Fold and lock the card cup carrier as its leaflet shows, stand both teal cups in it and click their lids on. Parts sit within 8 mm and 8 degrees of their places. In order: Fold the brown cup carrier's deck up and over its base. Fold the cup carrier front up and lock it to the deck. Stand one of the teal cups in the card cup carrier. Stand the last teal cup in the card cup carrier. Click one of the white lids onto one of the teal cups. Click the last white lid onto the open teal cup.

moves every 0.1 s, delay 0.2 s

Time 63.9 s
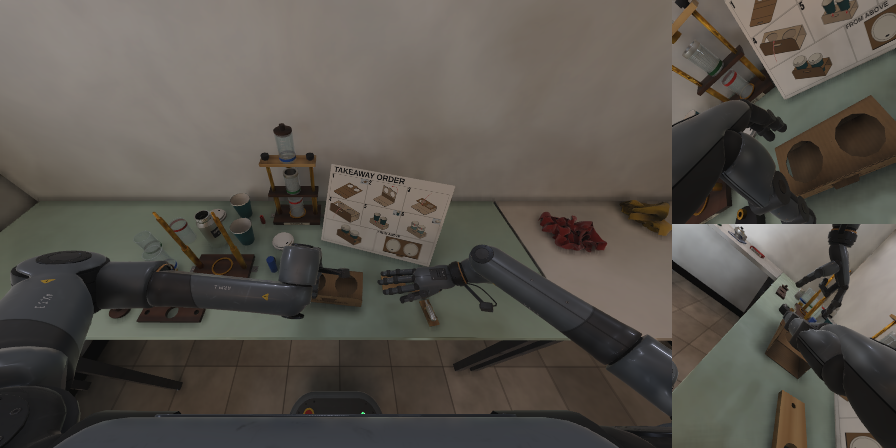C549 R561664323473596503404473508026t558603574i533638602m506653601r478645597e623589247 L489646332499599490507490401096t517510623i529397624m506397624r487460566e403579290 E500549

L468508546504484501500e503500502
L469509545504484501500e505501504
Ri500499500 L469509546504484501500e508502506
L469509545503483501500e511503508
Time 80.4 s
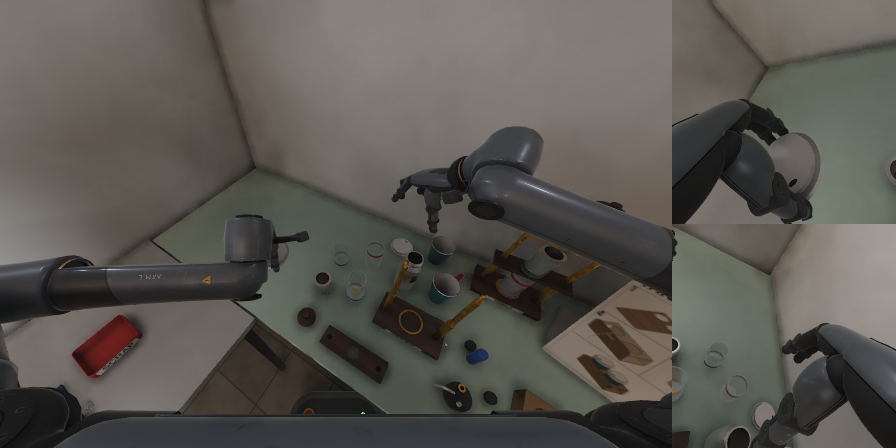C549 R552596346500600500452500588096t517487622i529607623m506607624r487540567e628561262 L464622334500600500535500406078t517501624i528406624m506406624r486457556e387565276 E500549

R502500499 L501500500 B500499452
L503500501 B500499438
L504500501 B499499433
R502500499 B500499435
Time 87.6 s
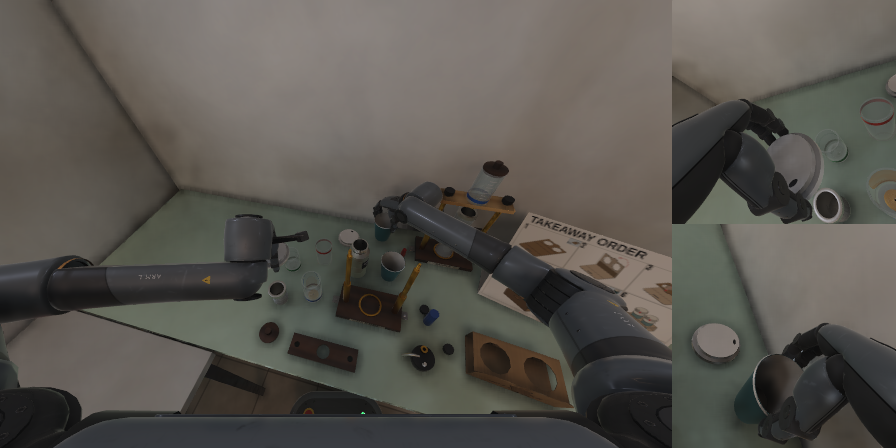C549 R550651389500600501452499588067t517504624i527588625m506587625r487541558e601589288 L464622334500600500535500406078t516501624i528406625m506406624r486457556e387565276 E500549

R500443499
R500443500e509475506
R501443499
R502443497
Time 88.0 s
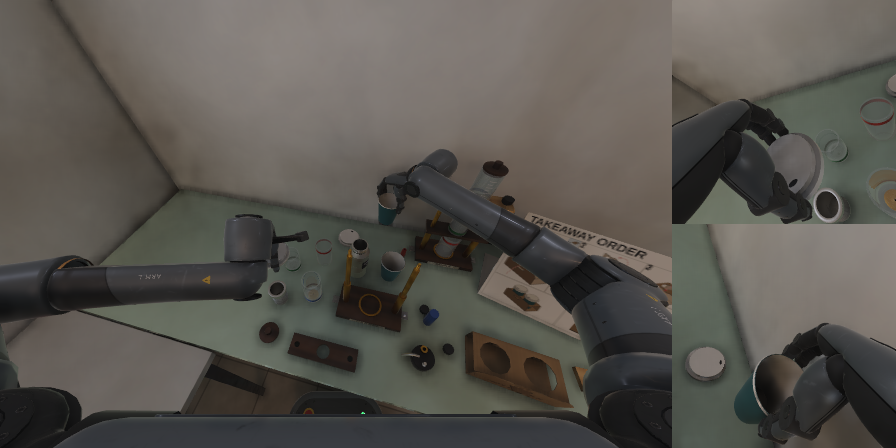C549 R550626389500600501452499588067t517504624i527588625m506587625r486542556e606581289 L464622334500600500535500406078t516501624i528406625m506406624r486457556e387565277 E500549

R504443492
R508444487
R513449480
R518454472499499500500
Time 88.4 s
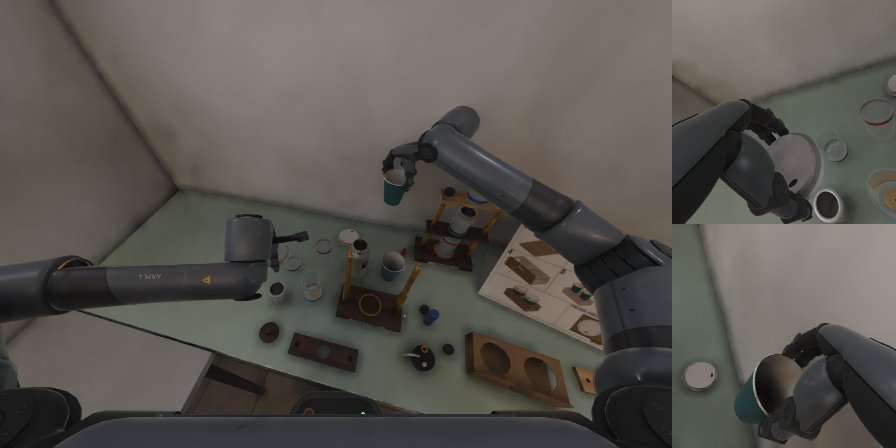C549 R551601387500600501452499588067t517504624i527588625m506587625r486542556e610571290 L464622334500600500535500406078t516501624i528406625m506406624r486457556e387565276 E500549

R523462464
R527471459499498500500
R530481455
R531489453e527477449
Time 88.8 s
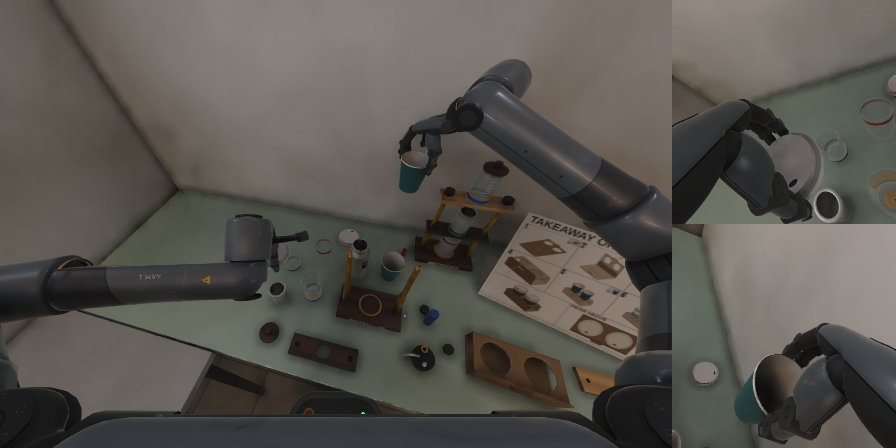C549 R558581376500600501451499587067t517504624i527588625m506587625r486542556e618562283 L464622334500600500535500406078t516501624i528406625m506406624r486457556e387565276 E500549

R528496456499499500500e523474446
R525500461e516470448
R521502465499499500500e509469452
R517501470499498500500e506489461
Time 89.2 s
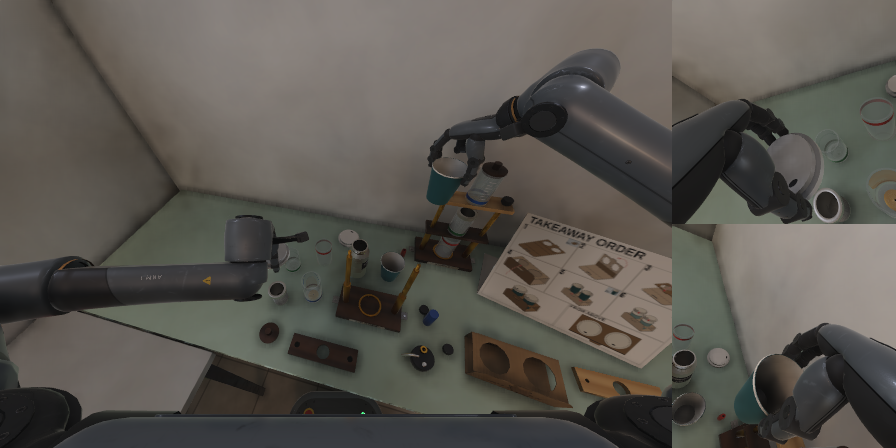C549 R571575357500600501450499587067t517504624i527588625m506587625r486542556e629553263 L464623334500600500535500406078t516501624i528406625m506406624r486457556e387565277 E500549

R515502473e504517474
R518502473
R523501467499499500500
R529501459
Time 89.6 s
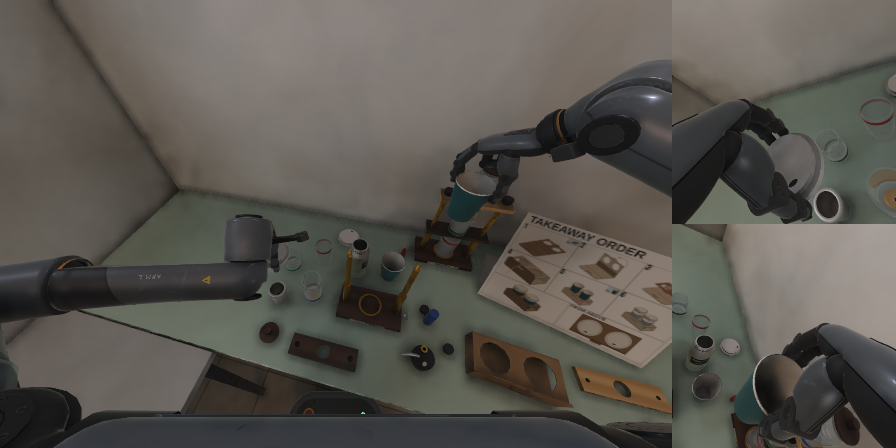C549 R579575343500600501448499586067t517504624i527588625m506587625r486542556e633549246 L464622334500600500535500406078t516501624i528406625m506406624r486457556e387565277 E500549

R533501453499499500500
R533501451499499500500
R533502452499499500500
R533502453499499500500e483529465
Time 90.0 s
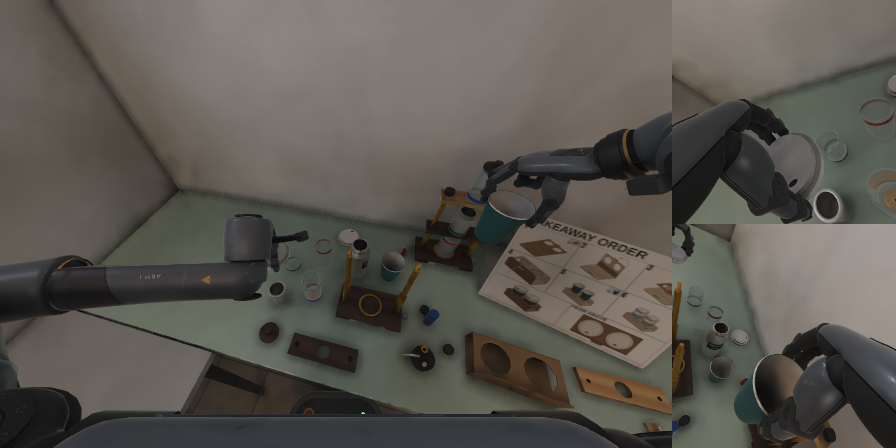C549 R590575326500600501447499585067t517504624i527588625m506587625r486542556e631569232 L464622334500600500535500406078t516501624i528406625m506406624r486457556e387565276 E500549

R534502453499498500500e482524467
R534502453e483512463
R534502453499498500500e484500459
R535502453498498500500e485491457
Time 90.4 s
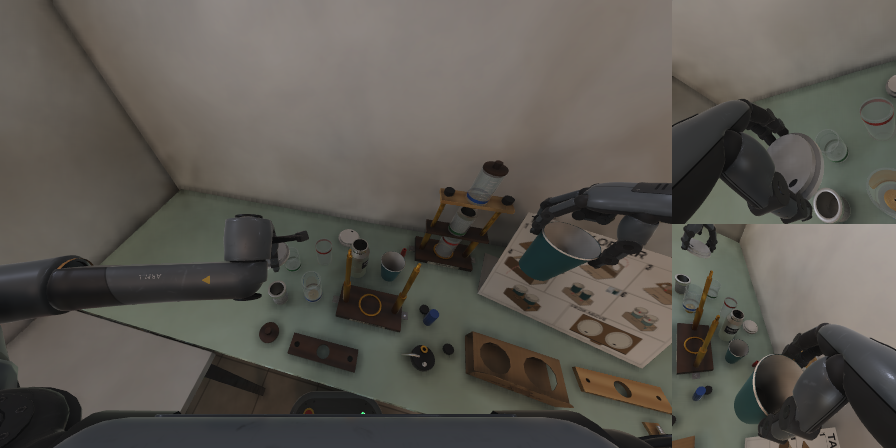C549 R604576306500600501445499584067t517504624i527588625m506587625r486542556e623583217 L464622334500600500535500406078t516501624i528406625m506406624r486457556e387565276 E500549

R537501455498497500500e486483457
R540501458499496500500e488485467
R540512466499495501500e488497479
R538527475499495501500
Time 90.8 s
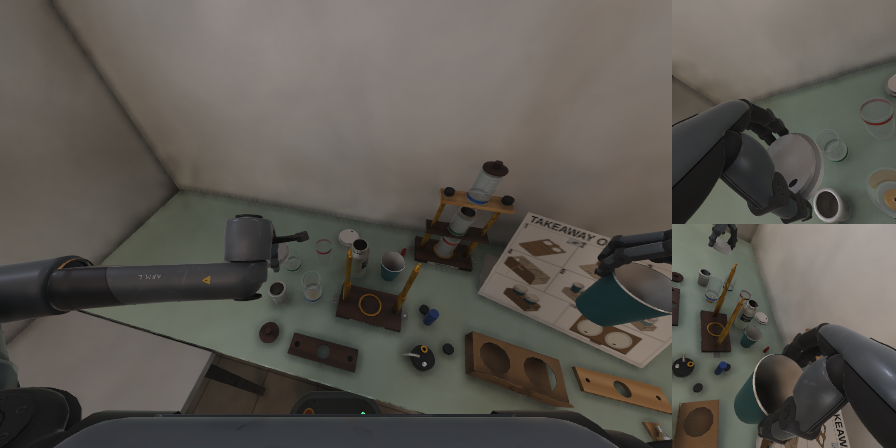C549 R619576286500600501442500582067t517504624i527588625m506587625r486542556e617581200 L464622334500600500535500406078t516501624i528406625m506406624r486457556e387565277 E500549

R528535486499497500500
R514535495
R505533499
R501532500500500500500
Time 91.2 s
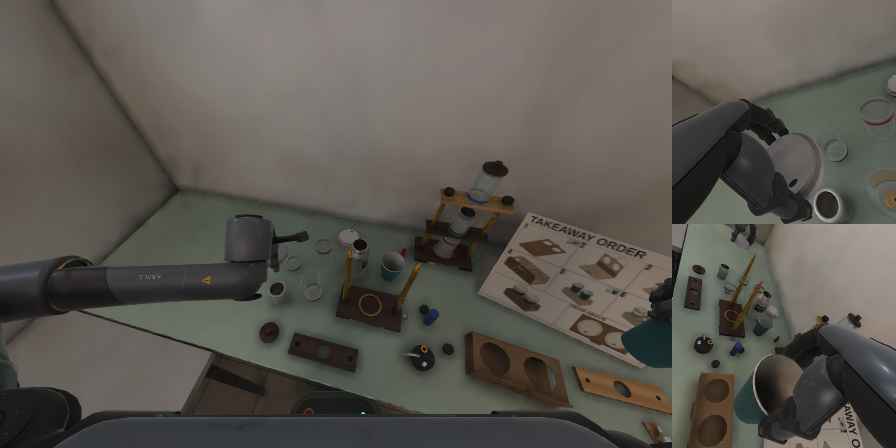C549 R633586274499600500437499578067t517504624i527588625m506587625r486542556e612582193 L464622334500600500535500406078t516501624i528406625m506406624r486457556e387565277 E500549

R500532500
R501532501
R501531500
R500531500
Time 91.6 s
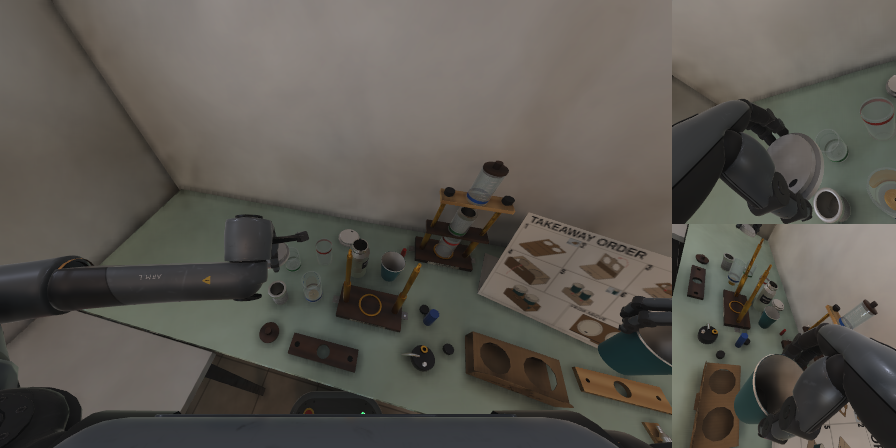C549 R635600274499600500437500578067t517504624i527588625m506587625r486542556e607587192 L464622334500600500535500406078t516501624i528406625m506406624r486457556e387565277 E500549

R499531500
R499531501
R500531501
R501532500
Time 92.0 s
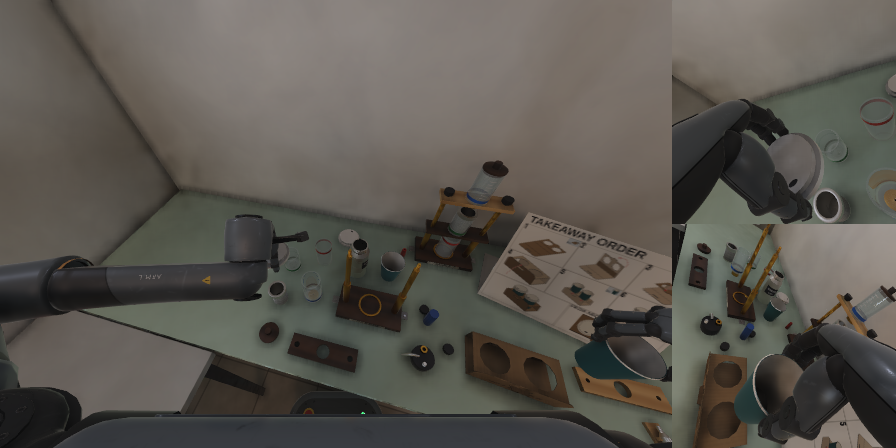C549 R635614274499600499437500578067t517504624i527588625m506587625r486542556e603591190 L464622334500600500535500406078t516501624i528406625m506406624r486457556e387565277 E500549

R501532500e490512501 Lt502490501i500505500m499504500
R500531500e490513503
R500529500
R500528500
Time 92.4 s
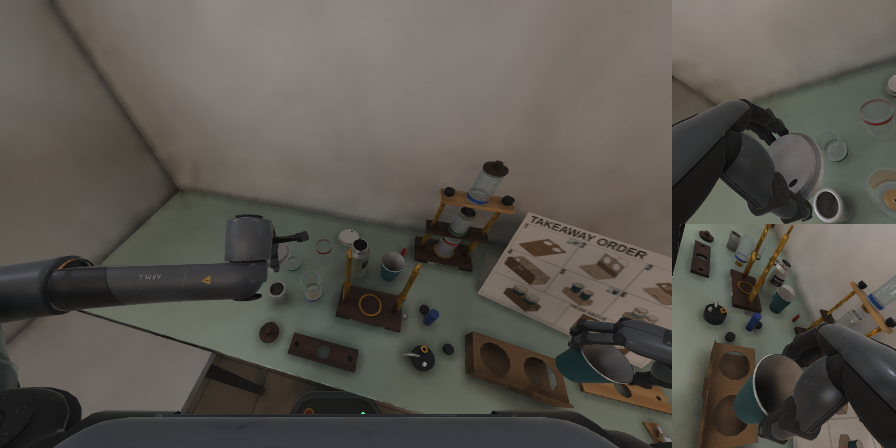C549 R635628274499600499437500578067t517504624i527588625m506587625r486542556e599595190 L464622334500600500535500406078t517501624i528406625m506406624r486457556e387565277 E500549

R500519500
R500507500501500500500
R500501500
hold
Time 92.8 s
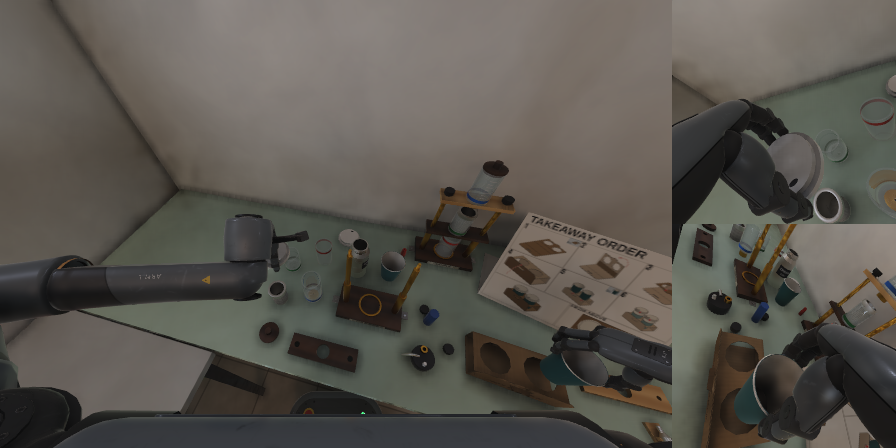C549 R635639274499600499437500578067t517504624i527588625m506587625r486542556e596598191 L464622334500600500535500406078t518501624i528406624m506407624r486457556e387565277 E500549

hold
R500506499 Lt500491501i500505501m499504500
R500515498501500500500
R500522498502500500500
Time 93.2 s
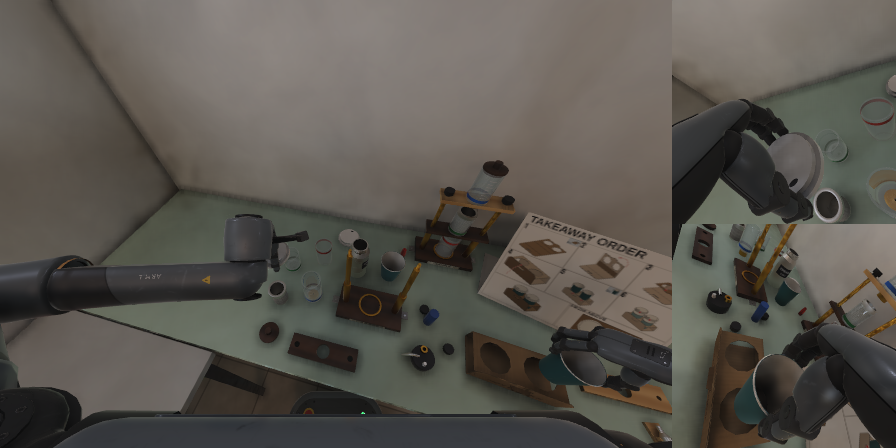C549 R635640274499600500437499578067t517504624i527588625m506587625r486542556e596598191 L464622334500600500535500406078t518501624i528406624m506407624r486457556e387565277 E500549

R500524499
R501525499501500500500
R500525500
R500522500
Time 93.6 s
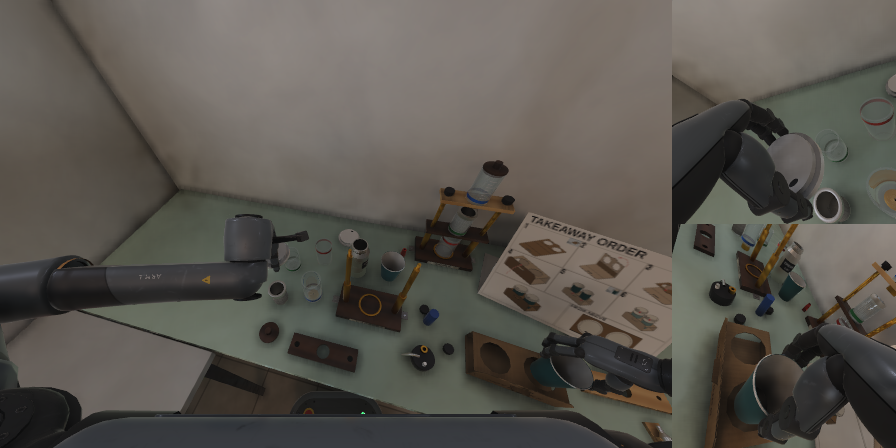C549 R635649273499600502437498578067t517504624i527588625m506587625r486542556e594600192 L464622334500600500535500406078t517501624i528406625m506406624r486457556e387565277 E500549

R500519500
R500517500
R500514500t501509500m500495499
R500509500t500504500i500498500m500498500
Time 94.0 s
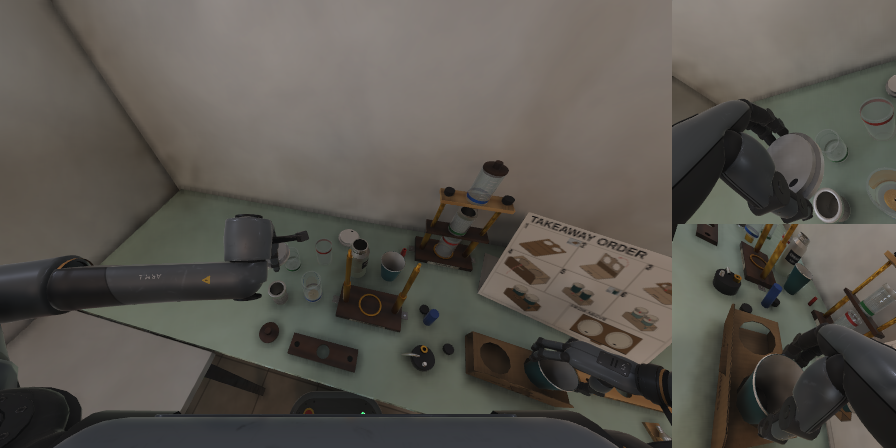C549 R635659273499600502437498577067t517504624i527588625m506587625r486542556e592602193 L464622334500600500535500406078t517501624i528406625m506406624r486457556e387565277 E500549

Rt500499500i500501500m500501500 Lt499491501i500505501
hold
Rt500498500i500502500m500502500
Rt500498500i500502500m500503500
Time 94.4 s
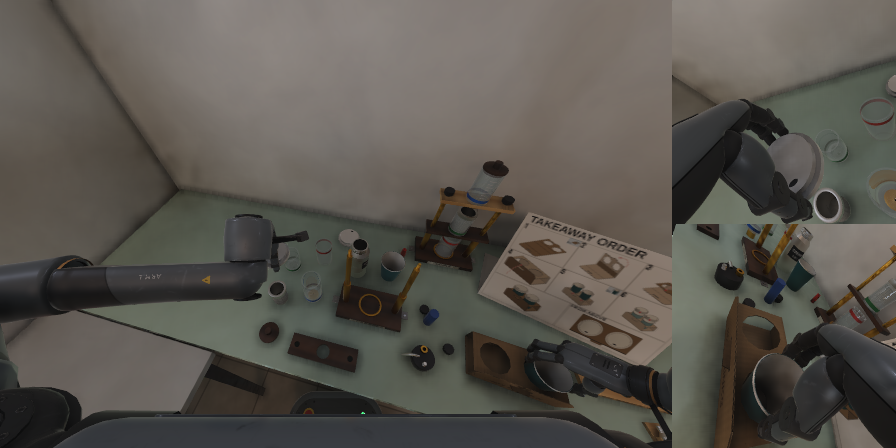C549 R635662273499600502437498577069t517502623i527589624m506587625r486542556e592603194 L464622334500600500535500406078t516501624i528406625m506406624r486457556e387565277 E500549

Rt500496500i500504500m500504500
Rt500492500i501509500m500511500r500499505
Rt500492500i501509500m500511500r500498506
Ri501507500r500498507
Rr500499505
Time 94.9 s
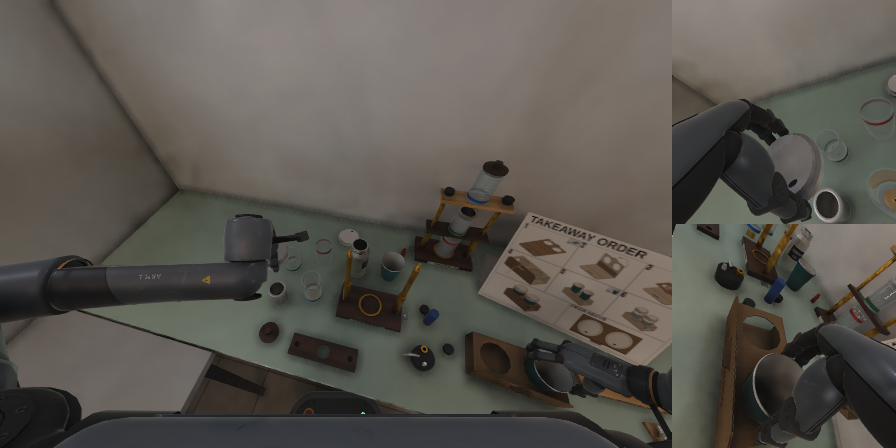C549 R635662273499600502437498577080t516497623i528594625m506593625r487542557e592603194 L464622334500600500535500406078t516501624i528406625m506406624r486457556e387565277 E500549

Rr500500504 Lt502490501i500505500m499504500
Rr500500503
hold
hold
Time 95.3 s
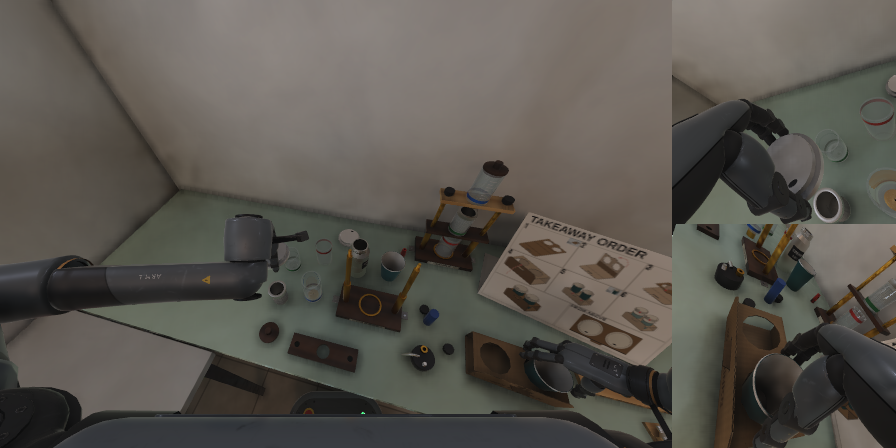C549 R635662273499600502437498578093t516492623i529601625m506601625r487540565e592603194 L464622334500600500535500406078t516501624i528406625m506406624r486457556e387565277 E500549

R500499500
hold
hold
R500487500m500501500
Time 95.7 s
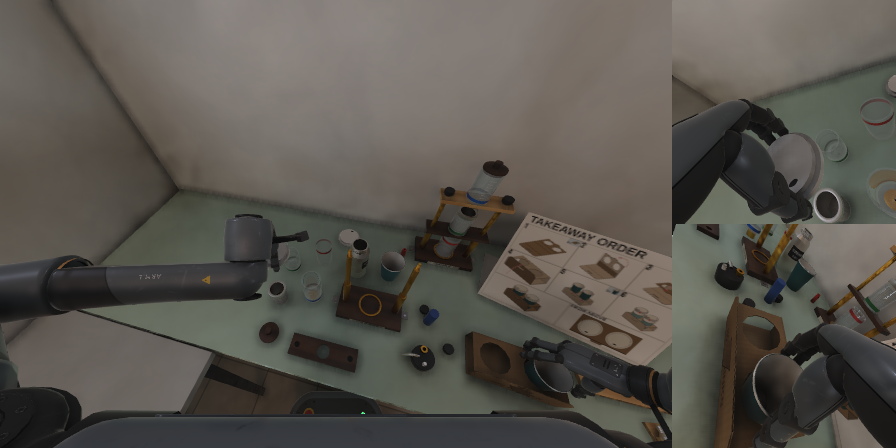C549 R635662273499600502437498578093t516492623i529601625m506601625r487540567e592603194 L464622334500600500535500406078t517501624i528406624m506406624r486457556e387565277 E500549

R499473501t501499500i500501500m500502500
R493463505
R484461513500499500500i500501500
R472472525499498500500
